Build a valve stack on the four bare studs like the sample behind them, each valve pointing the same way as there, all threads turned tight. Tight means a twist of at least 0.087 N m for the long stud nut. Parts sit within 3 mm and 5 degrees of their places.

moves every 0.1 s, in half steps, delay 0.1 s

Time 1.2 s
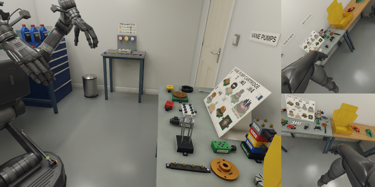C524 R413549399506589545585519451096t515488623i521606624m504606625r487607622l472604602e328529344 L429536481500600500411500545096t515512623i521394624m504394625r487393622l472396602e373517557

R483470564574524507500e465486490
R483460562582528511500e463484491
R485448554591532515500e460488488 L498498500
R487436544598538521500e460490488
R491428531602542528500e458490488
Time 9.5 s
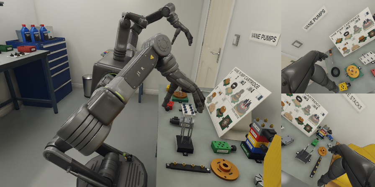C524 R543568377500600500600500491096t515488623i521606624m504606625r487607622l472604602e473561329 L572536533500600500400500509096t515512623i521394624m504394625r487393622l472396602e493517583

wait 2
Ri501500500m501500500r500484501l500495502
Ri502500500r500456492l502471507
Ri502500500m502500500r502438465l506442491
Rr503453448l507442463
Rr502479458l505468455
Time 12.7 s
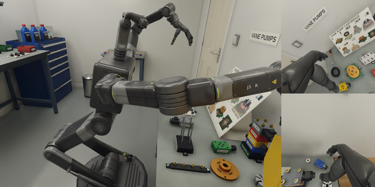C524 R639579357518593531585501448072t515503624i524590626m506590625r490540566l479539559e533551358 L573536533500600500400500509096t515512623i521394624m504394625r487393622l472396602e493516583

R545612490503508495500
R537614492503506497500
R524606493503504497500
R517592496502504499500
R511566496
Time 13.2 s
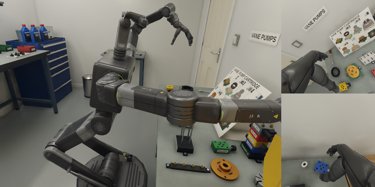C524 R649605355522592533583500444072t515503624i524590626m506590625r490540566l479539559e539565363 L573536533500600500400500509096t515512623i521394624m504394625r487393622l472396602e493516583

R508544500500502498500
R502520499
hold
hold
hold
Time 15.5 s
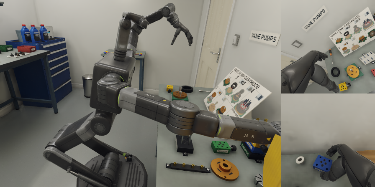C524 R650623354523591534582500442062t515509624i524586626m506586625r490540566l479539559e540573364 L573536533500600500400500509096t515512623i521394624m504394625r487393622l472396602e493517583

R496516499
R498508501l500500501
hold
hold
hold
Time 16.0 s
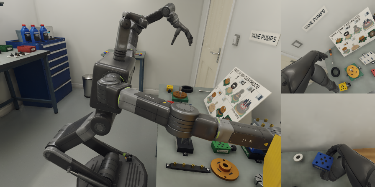C524 R650626354523591533582500442062t515509624i524586626m506586625r490540566l479539560e541575364 L573536533500600500400500509096t515512623i521394624m504394625r487393622l472396602e493517583

Rt500503500i500498500m500497500
Rt500505500i500495500m500495500
Rm500495500
Rt500505500i500495500m500495500
Rt500504500i500495500m500495500
Rt500504500i500495500m500495500
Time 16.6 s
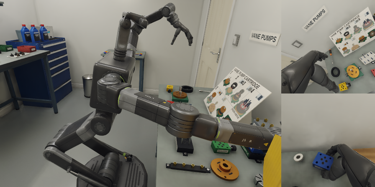C524 R650626354523591533582500442052t515514624i524581626m506580625r490540566l479539560e541574364 L573536533500600500400500509096t515512623i521394624m504394625r487393622l472396602e493517583

Rt500499500i500495500m500495500
Ri500495500m500495500
Rt500505499i500497499m500498499
Rt501519497i499494499m500494498r500501498l500501498
Rt502531493i499489497m500489496r500500497l501500497
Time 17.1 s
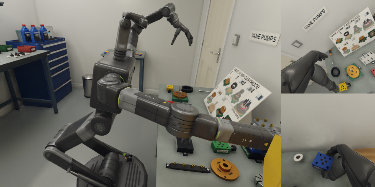C524 R650626354523591533582500442046t515514624i524574625m506574625r490540566l479539560e541574364 L573536533500600500400500509096t515512623i521394624m504394625r487393622l472396602e493517583

R498496500t502533492i499486497m500486496r500500497l501500497
Ri499484496m500484495r500500497l501500497
Rr500500497
Rt503532491r500500497l500500498
Rr500500497l500500498
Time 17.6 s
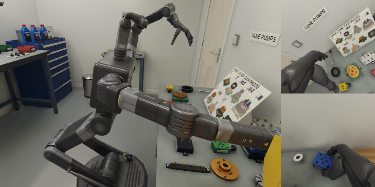C524 R650626354523591533582500442042t515517624i524574625m507575625r490540560l479539555e541575365 L573536533500600500400500509096t515512623i521394624m504394625r487393622l472396602e493517583

hold
Rr500501498l500501498
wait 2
R498484501i498484497r500501499l500501499
R498468501
R498436501
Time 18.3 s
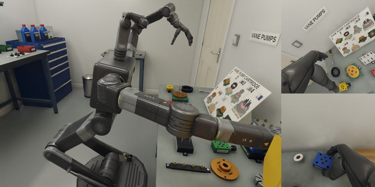C524 R650624354523591533582500442042t515517624i524574625m507575625r490541557l478541552e541574364 L573536532500600500400500509096t515512623i521394624m504394625r487393622l472396602e493517583

R493410503500496500500r499501499l500501499
R488386505500492500500
R483380510500488500500
R478376515500486500500e488442491
R475376519500482500500e488440497
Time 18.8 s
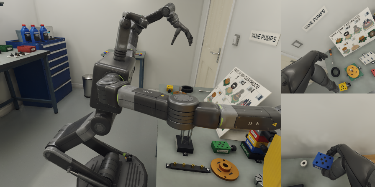C524 R648603355521591534585500447042t515517624i524574625m507575625r490542556l478542551e539565362 L573536533500600500400500509096t515512623i521394624m504394625r487393622l472396602e493517583

R473378518500480500500
R471378518500478500500
R464380520500474500500
R456384520500468500500
R441398525500458500500
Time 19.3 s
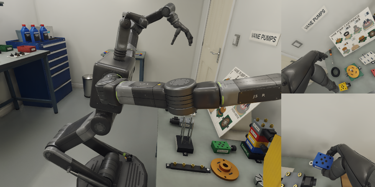C524 R640572360514592538594500466042t515517624i524574625m507575625r490542556l478542551e536550363 L573536533500600500400500509096t515512623i521394624m504394625r487393622l472396602e493517583

R428416528502448500500
R416442535502440500500
R412466543502436500500e469498464
R411486555500432500500e470508462
R411492561500432500500e478510470
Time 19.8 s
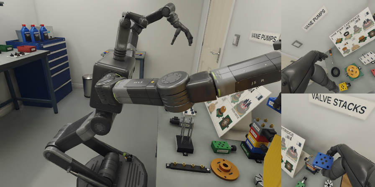C524 R621559369495592540599500513042t515517624i524574625m507575625r490542556l478542551e529547356 L573535532500600500400500509096t515512623i521394624m504394625r487393622l472396602e493516583

R412498567500430502500e484514480
R414498570501432502500t504532491m499484495r500501499e491512486
R413500574501432502500e494514490
R415502574501432502500e501514496
R415502574500432502500e502510499
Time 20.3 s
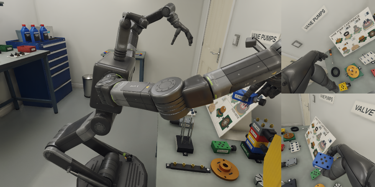C524 R602559384476592532580500560042t516517624i524574625m506574625r490543556l478542551e527549353 L573536532500600500400500509096t515512623i521394624m504394625r487393622l472396602e493517583

R416506575500432502500
R423508572501432502500
R427506567501430502500
R430512560501432502500
R436514555500432502500e525506524
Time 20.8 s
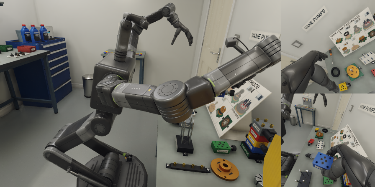C524 R581561401462592512530500595042t516517624i524574625m506574625r490543556l478542551e530553354 L573536533500600500400500509096t515512623i521394624m504394625r487393622l472396602e493518583

R443518548500432502500
R448518545500430502500
R451522540500432502500e526498531
R457520535500434502500e515462530
R458520529500434502500e501434529 Le502500499
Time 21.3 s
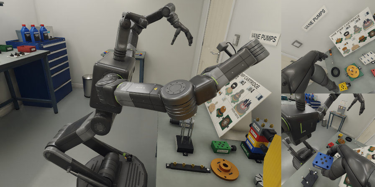C524 R569566410461591489474501597042t516517624i524574625m506574625r490543556l478542551e535552361 L573536533499600500400499509096t515512623i521394624m504394625r487393622l472396602e493517583

R460522523500432502500e497418538
R464522520500432500500e493414546
R467524517500434500500e493414554
R470526515500434500500e496422561
R472526512500432502500e497434563
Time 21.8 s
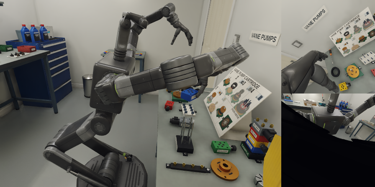C524 R562572414471591471430501572042t516517624i524574625m506574625r490543556l478542551e534536368 L573536533500600500400500509096t515512623i521394624m504394625r487393622l472396602e493517583

R475528509500432502500e499450557
R476526505500434500500e500464545
R479526501502440500500e499478531
R484522500502446500500e503490521
R488516499500462500500e505498514
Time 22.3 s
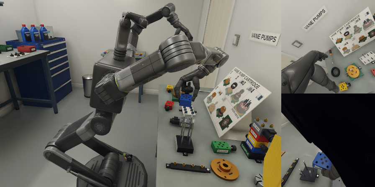C524 R557580416491591460403500522042t516517624i524574625m506574625r490543556l478542551e533524381 L573536533500600500400500509096t515512623i521394624m504394625r487393622l472396602e493517583

R492508498500476500500e503498507
R496502499500488500500
hold
hold
hold
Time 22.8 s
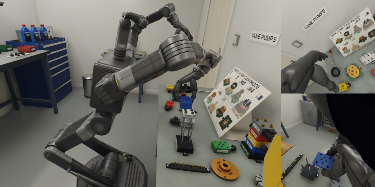C524 R557581416496591459401500511042t516517624i524574625m506574625r490543556l478542551e534524382 L573536533500600500400500509096t515512623i521394624m504394625r487393622l472396602e493517583

hold
hold
R497498497
R497498495
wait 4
R498498500 L499500498
Rt502532491m500485496e501496502 Le500494502
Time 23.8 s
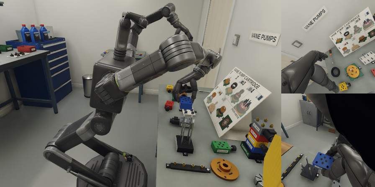C524 R557582415496591459401500511042t516517624i524574625m506574625r490543556l478542551e534524382 L573536533500600500400500509096t515512623i521394624m504394625r487393622l472396602e493517583

Re501490504 Le497488503
Re501486506 Le495482505
Re501484506 Le495478505
R499500498e503482507 L498500500e494474507
Re503478507 Le494468509
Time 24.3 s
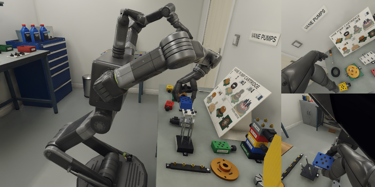C524 R557582415496591459401500511042t515517624i524574625m506575625r490543556l478542551e534521383 L573536533500600500400500509096t515512623i521394624m504394625r487393622l472396602e492513584

Re502476509 L499500498e494466509
Re502476509 Le496464509
Re502476509 Le496462509
Re502474509 Le494458509
Re502472511 Le494458507
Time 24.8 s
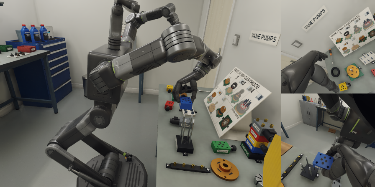C524 R557582415496591459401500511042t515517624i524574625m506575625r490543556l478542551e534515385 L573536533500600500400500509096t515512623i521394624m504394625r487393622l472396602e490504586

Re502474509 Le496460507
Re502474509 Le496460507
R496496499e502476509 Le498460508
Re504476509 Le499460506
Re504476509 L497496497e499462506
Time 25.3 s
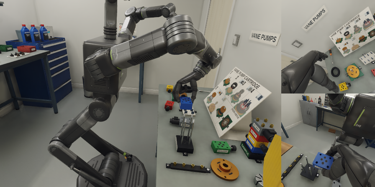C524 R557582415496591459401500511042t515517624i524574625m506575625r490543556l478542551e535510387 L573536533500600500400500509096t515512623i521394624m504394625r487393622l472396602e490496588

R499496498e502480509 Le499466504
Re503482507 Le501470504
Re503486505 Le501476504
R498494500e501486504 Le501480502
Re501490504 L496496499e500486502
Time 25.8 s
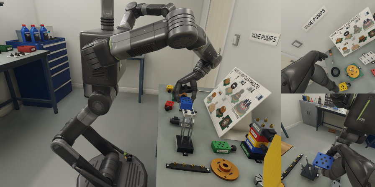C524 R557582415496591459401500511042t515517624i524574625m506575625r490543556l478542551e536505389 L573536533500600500400500509096t515512623i521394624m504394625r487393622l472396602e490487589

Le500490502
hold
Rt504532491m499484495
hold
hold
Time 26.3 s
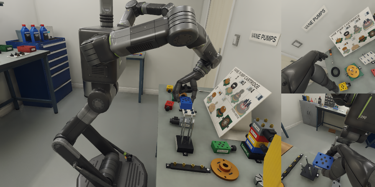C524 R557582415496591459401500511042t515517624i524574625m506575625r490543556l478542551e536505389 L573536533500600500400500509096t515512623i521394624m504394625r487393622l472396602e490486589

R497494487
R498496473
R501498453
R504498441500502500500
R503500435e487500466
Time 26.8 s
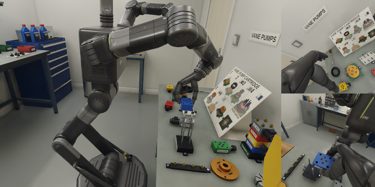C524 R557582410496591459401500511042t516517624i524574626m506574625r490543556l478542551e534505384 L573536533500600500400500509096t515512623i521394624m504394625r487393622l472396602e490486589

R503502437e487498470
R502508457
R499514479
R497516493
R499514498e503516495
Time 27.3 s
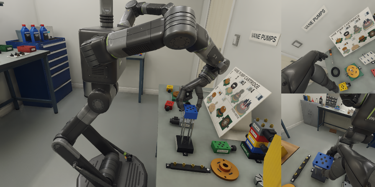C524 R558585399495591459401500512042t516517624i524574626m506574625r490543556l478542551e533506379 L573536533500600500400500509096t515512623i521394624m504394625r487393622l472396602e490486589

R498508500e506522493
R498506500e502520490
hold
hold
hold
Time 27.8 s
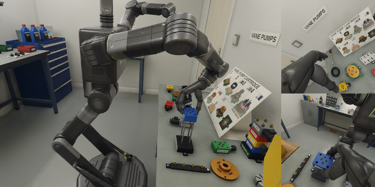C524 R558587399495591459401500512042t516517624i524574626m506574625r490543556l478542551e533510378 L573536533500600500400500509096t515512623i521394624m504394625r487393622l472396602e490486589

R496510499
R498528500
R498554500
R499572498e516546510
R497586497
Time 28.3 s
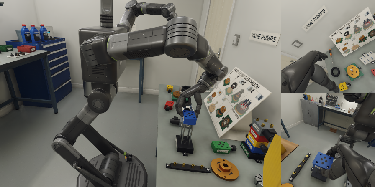C524 R558594399495591459401500512042t516517624i524574626m506574625r490543556l478542551e535516379 L573536533500600500400500509096t515512623i521394624m504394625r487393622l472396602e490486589

R496588499500500502500e513572505
R496588499e511572507
R496584499e508564510
R496560499e507544512
R498534500e503524507
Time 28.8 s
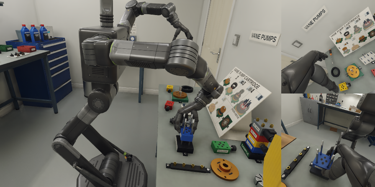C524 R558616399494591459401499512042t515517624i524574626m506574625r490543556l478542551e538531381 L573536533500600500400500509096t515512623i521394624m504394625r487393622l472396602e490486589

R498514500e500516500
R499508498
hold
hold
hold
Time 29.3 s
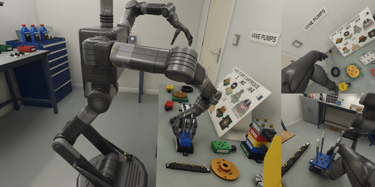C524 R558619399494591459401499512042t516517624i524574626m506574625r490543556l478542551e538533381 L572536533500600500400500509096t515512623i521394624m504394625r487393622l472396602e490486589

hold
Li501500500r500508501l500501501
Li502500500m501500500r500538496l502520507
Lm502500500r502563471l505552498
Li502500500r502553450l507562471
Lr502526452l505540452
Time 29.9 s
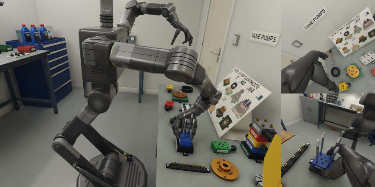C524 R558619399494591459401499512042t516517624i524574626m506574625r490543556l478542551e538533381 L572536533500600500400500509096t515512623i523394624m505394625r488448605l475435607e490486589

Lr501504473l502513464
Ll500500483
hold
R499498498 Lr500500499l500499497
Ll501500498
Ll501500499
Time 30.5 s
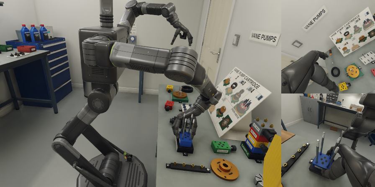C524 R558619399494591459401499512042t516517624i524574626m506574625r490543556l478542551e538533381 L573536533500600500400500509096t515512623i524395624m506394625r490460566l479461560e490486589

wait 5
Rt501523495i499489498m500489497 Lt500497501i500506501m500503500
R498500500t500507499i500497499m500497499 Lt500491501i500512501m500509500
R496502499t500499500i500501500m500501500 Lt500488501i500513500m500512500
Rt500499500i500501500m500501500 Lt500489500i500505500m500512500
Rt500499500i500502500m500502500 Lt500496500i500503500m500505500
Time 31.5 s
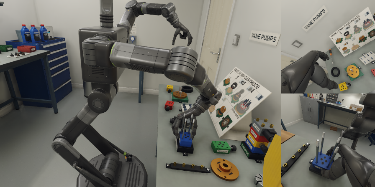C524 R558619399494591459401499512046t516514625i524576626m506576626r490543556l478542551e538533381 L573536533500600500400500509078t515500624i524408625m506406625r490460566l479461560e490486589

Rt500499500i500503500m500503500 Lt500499500i500502500
Rt500495500i500506500m500506500r500499502l500499501 Lt500497500i500504500m500501500r500500498l500499499
Rt500490500i500510500m500510500r500498504l501498503 Lt500497500i500501500m500502500r500499500l500499500
Rt499489500i500512500m500512500l501498506 Lt500496500i500501500r500500499l500500499
Rt499493500i500508500r500499506l500500504 Lt500499500i500499500r500500501l500500501
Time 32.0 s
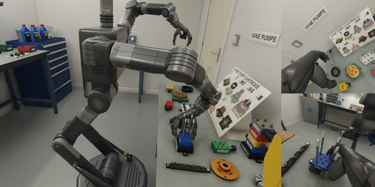C524 R558619399494591459401499512062t516507625i524584626m506584626r490541558l478540553e538533381 L573536533500600500400500509072t515497624i524411625m506409625r490460566l479461559e490486589

Rl500499503
Rr500500504l500500502 Lt500501500
Rt500501500r500500502
Rr500500502l501500502
Rr500500502
hold
L498500500
Rl500500501 L497512503498500500500
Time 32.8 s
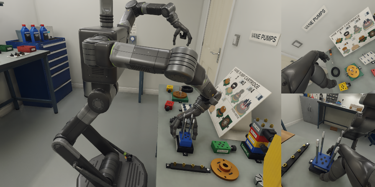C524 R558619399494591459401499512072t515503625i524590626m506591626r490541566l479539559e538533381 L573536533500600500400500509072t515496624i524410625m506409625r490460566l479461560e490486589

R500494500 L497532514496502501500
R499486504 L497560528489504502500
R501472513 L496584542485504501500
R501448523 L494602550484504500500
R503426531 L494606550484504500500
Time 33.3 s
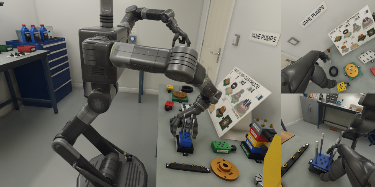C524 R558616401494591459401499512072t515503625i524590626m506591626r490541566l479539560e538531381 L572549539499600493401500511072t515496624i524410625m506409625r490460566l479461560e488503598

R502418533e500450508 L495598546485504501500
R503422531e503452515 L497588538487504501500
R503422531500502500500e499454512 L498586536487506501500e484700506
R503414531502506500500e498456510 L497598540487506503500e478688487
R504406517504520499500e491454494 L494610552485504505500
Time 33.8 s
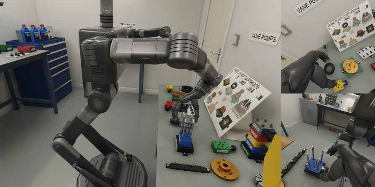C524 R559598409494591459401499512072t515503625i524590626m506591626r490541566l479539560e538520383 L572572549498598480401501516072t515496624i524410625m506409625r490460566l479461560e483546603

R503408486509544498500e473458457 L494612552485504503500
R504420450514570495500e456472418 L494610550483504502500
R501444418516586492500e436482390 L495610548485504503500
R498464403517592490500e423492383 L497604547485504503500
R496474396515592489500e407504381 L498596545487504503500
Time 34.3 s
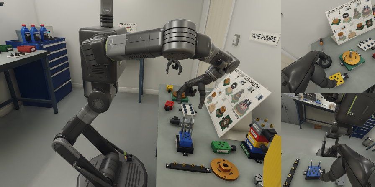C524 R560580402482595473417500557072t515503625i524590626m506591626r490541566l479539560e526513365 L571599561494594467402500519072t515496624i524410625m506409625r490460566l479461560e475567597

R495476398513594487500e396520383 L498578536489504502500
R495476400510592484500e384522392 L498552526492502500500
R495474400507592481500e379520405 L499528514496502499500
R493476400502592482500e371526418
R493474400500594482500e366524431
